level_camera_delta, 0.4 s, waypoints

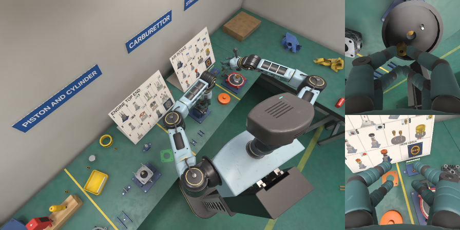R 354 892 828, -43 67 61, 82 0 57, 32, tips 19 -24 131, 19 24 131, -19 24 131, -19 -24 131. L 187 952 544, 0 99 -13, 100 0 5, 8, tips 20 11 130, 19 -14 131, -19 -5 130, -19 4 129. Base. Camera 1144, 0 90 44, 100 0 0

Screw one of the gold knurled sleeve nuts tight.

R500500500500500500501t500500500i500501500m500500500r500500500 L498499501500507500492t499470480i500546460m500541460r500459460 B500500500
